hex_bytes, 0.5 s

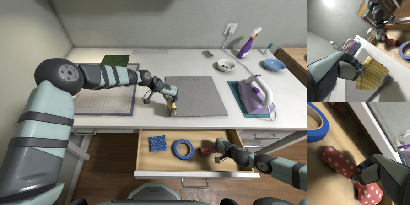R 350 724 239, 2 100 -1, 0 1 100, 5, tips 11 24 105, 19 43 106, 4 41 104, -11 40 103. L 91 505 404, 23 97 8, -97 23 2, 0, tips 14 -36 102, 17 -49 104, 3 -48 104, -11 -44 102. Base. Head 0 52. Camera 753, 0 79 61, 100 0 0

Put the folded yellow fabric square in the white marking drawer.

80071F86F800800800FFF800800800800800800800800800800800800AA780978575680080BFFF800800800800800800800800800800800800800800800800800
